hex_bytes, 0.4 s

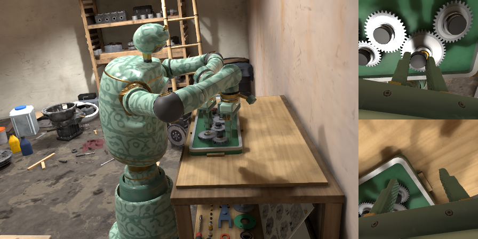R 145 487 1078, -1 100 0, -41 0 -91, 70. L 70 521 1246, 0 100 1, -41 1 -91, 27. Base. Camera 617, -4 36 93, 99 11 0

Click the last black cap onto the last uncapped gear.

8008008008008008005D87DA872899800800800FF9800800800
